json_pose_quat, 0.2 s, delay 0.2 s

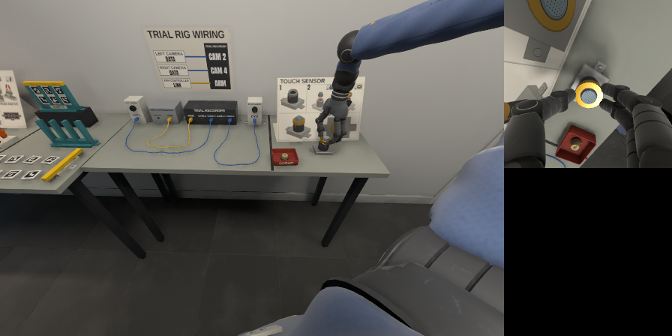R 637 -654 79, 0 1 -100, -100 -2 0, 42, tips 0 -33 176, 15 32 178, -15 32 178. Base. Camera 130 -44 548, 67 -31 -68, -43 -90 0
{"arm": {"position": [0.637, -0.654, 0.079], "rotation": [0.004, -0.715, 0.700, 0.000], "gripper": 0.042, "thumb": [0.000, -0.033, 0.176], "index": [0.015, 0.032, 0.178], "middle": [-0.015, 0.032, 0.178]}, "base": [0.000, 0.000, 0.000]}

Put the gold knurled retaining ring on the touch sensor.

{"arm": {"position": [0.637, -0.655, 0.079], "rotation": [0.004, -0.387, 0.922, -0.001], "gripper": 0.028, "thumb": [0.000, -0.022, 0.173], "index": [0.015, 0.025, 0.176], "middle": [-0.015, 0.023, 0.176]}}
